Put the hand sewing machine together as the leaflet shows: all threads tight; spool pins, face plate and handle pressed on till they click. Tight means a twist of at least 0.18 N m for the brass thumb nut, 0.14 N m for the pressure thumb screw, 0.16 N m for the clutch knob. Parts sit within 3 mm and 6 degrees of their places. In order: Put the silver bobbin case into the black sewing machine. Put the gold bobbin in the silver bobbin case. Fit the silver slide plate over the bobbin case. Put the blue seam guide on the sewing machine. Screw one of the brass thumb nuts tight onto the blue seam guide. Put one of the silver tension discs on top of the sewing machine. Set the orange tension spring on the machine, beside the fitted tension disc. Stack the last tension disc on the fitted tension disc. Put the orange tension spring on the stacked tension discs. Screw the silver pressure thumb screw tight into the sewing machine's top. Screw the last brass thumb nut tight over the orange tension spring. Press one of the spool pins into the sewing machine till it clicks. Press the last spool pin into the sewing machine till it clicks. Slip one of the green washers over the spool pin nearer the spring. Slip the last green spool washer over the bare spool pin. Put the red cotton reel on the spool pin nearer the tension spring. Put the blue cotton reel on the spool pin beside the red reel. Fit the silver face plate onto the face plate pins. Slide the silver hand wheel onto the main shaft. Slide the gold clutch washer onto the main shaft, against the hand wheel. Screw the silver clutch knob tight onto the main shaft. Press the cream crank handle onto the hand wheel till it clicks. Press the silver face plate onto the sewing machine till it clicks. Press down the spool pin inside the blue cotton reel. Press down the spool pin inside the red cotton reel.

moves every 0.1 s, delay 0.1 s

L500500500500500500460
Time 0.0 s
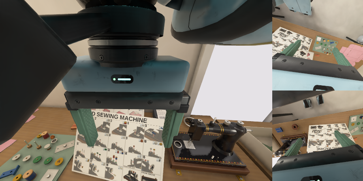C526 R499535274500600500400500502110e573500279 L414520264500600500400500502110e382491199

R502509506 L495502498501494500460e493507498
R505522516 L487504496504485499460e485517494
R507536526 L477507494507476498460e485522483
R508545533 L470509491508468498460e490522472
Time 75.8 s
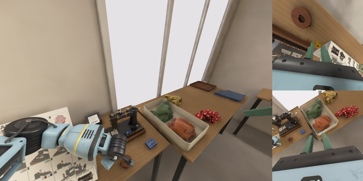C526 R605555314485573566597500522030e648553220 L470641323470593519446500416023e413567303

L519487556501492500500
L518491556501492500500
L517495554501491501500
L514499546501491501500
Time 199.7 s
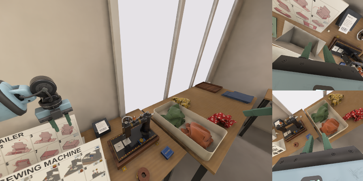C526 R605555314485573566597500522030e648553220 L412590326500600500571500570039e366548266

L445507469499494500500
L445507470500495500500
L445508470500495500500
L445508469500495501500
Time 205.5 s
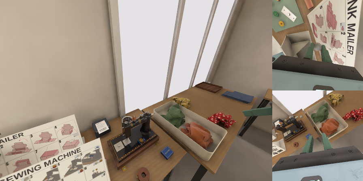C526 R605555314485573566597500522030e648553220 L363602304499600500494500600024e355553228

L550489538
L552491535
L554492533
L555493531e513492545
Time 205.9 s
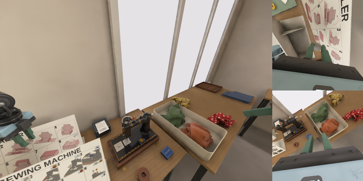C526 R605555314485573566597500522030e648553220 L387598320499600500494500600024e358551249

L555495529e517491546
L557495528e521492546
L558497526
L559497524
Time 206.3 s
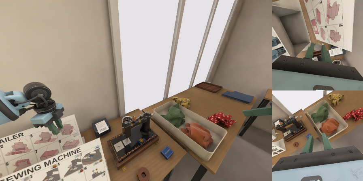C526 R605555314485573566597500522030e648553220 L412596332499600500494500600024e367548269

L559499522
L559499521
L560499520e538494539
L560500519e541494536
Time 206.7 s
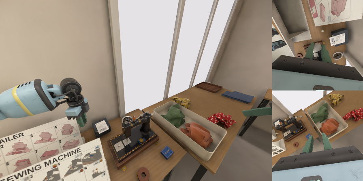C526 R605555314485573566598500522030e648553220 L438595341499600500494500600024e383546288

L561500518e544497533
L561501516e547498530
L561503515
L560504514
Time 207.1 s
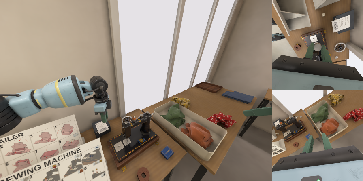C526 R605555314485573566598500522030e648553220 L466596348499600500494500600024e404545301

L556505512
L543509508
L527511505
L513508502
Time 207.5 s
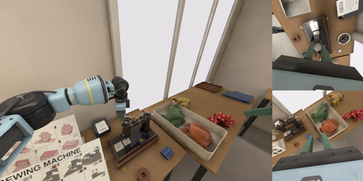C526 R605555314485573566597500522030e647553220 L485600352499600500494500600024e422547307

L504503501
hold
hold
hold
L502504498
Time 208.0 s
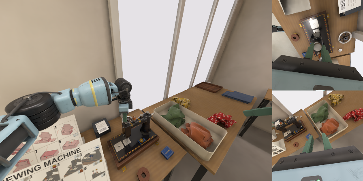C526 R605555314485573566597500522030e648553220 L486600352499600500494500600024e423547307

L503507497499500501500
L502505498
L501502500
hold
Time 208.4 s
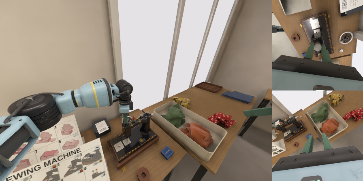C526 R605555314485573566597500522030e647553220 L487602351498600499494500600024e424548307

hold
hold
L500503500
L500505500501500500504
L500506500
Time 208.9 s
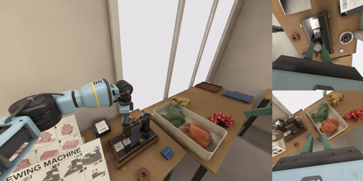C526 R605555314485573566597500522030e648553220 L487604351498600500495500600024e424549307

L500505500500503500500
L500503500500522500500
L500502500500542500500
L500502500500551500500
